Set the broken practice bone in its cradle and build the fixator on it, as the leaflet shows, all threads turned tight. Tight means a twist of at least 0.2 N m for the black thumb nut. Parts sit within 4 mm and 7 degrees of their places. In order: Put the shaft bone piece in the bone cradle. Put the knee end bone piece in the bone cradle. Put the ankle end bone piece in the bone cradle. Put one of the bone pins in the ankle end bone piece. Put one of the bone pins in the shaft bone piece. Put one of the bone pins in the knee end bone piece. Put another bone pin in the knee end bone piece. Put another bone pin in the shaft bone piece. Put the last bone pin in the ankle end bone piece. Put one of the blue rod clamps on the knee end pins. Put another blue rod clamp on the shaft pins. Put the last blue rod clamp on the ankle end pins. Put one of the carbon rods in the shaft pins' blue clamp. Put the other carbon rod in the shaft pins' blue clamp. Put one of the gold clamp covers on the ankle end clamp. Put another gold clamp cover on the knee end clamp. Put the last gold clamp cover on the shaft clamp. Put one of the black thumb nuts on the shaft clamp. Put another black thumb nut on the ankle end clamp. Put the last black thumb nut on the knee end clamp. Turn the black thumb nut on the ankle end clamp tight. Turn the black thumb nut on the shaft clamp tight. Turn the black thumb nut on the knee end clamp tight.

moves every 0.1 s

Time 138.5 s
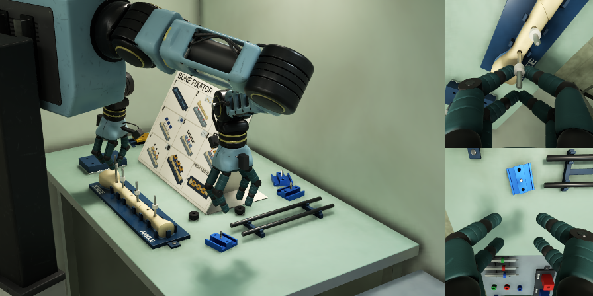C522 R508670583500600500585500552043t519471631i519530632m481529631r481471631e525583516 L427682666484598509453500412007t518512630i519489631m481495628r481506628e381587694

L499503500
hold
hold
hold
L499502499
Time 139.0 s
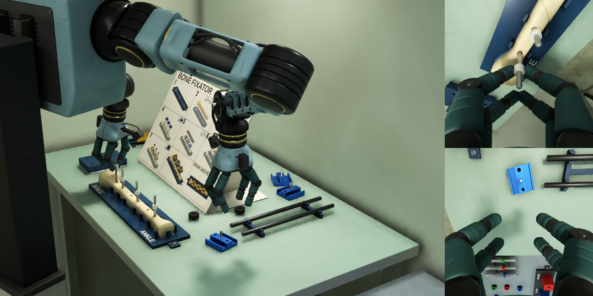C522 R508670583500600500585500552043t519471631i519530632m481529631r481471631e525583516 L427683666484598509453500412007t518512630i519489631m481495628r481506628e381587694

L499505499
L500508499500500501500
L500509500
L500509500499500502500
